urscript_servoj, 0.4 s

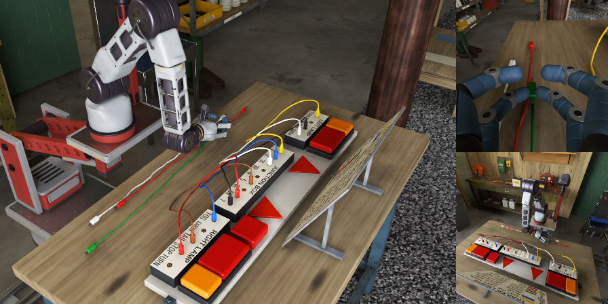R joints 9 39 137 77 74 -86, 646 186 897, -6 96 -28, 100 6 0, 20, tips 18 -18 131, 18 18 131, -18 11 144, -18 -11 144. Torso joints 353. Base. Camera 1449 -960 1807, -45 67 -60, 83 56 1
servoj([0.1492, 0.6734, 2.3928, 1.3401, 1.2996, -1.4930])
rq_move(215)
set_thumb([0.018, -0.018, 0.131])
set_index([0.018, 0.018, 0.131])
set_middle([-0.018, 0.011, 0.144])
set_ring([-0.018, -0.011, 0.144])
set_torso([0.353])
set_base([0.000, 0.000, 0.0000])

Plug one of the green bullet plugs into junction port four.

servoj([0.0942, 0.4263, 2.1584, 0.9924, 1.3340, -0.8287])
rq_move(216)
set_middle([-0.018, -0.007, 0.135])
set_ring([-0.018, 0.008, 0.134])
